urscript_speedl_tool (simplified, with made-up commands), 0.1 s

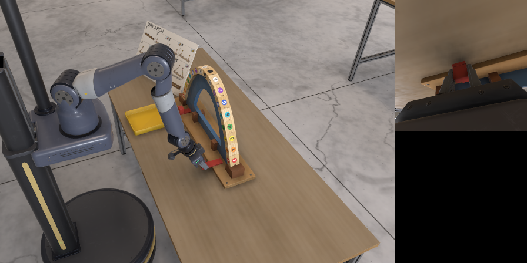R 34 1132 1052, 45 87 20, -40 0 92, 29. Base. Camera 1170, 0 67 74, 100 -1 0

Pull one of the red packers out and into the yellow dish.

speedl(in_tool([0.000, 0.002, -0.003, 0.00, 0.00, 0.00]), a=5)
rq_move(255)
set_base([0.000, 0.000, 0.00])
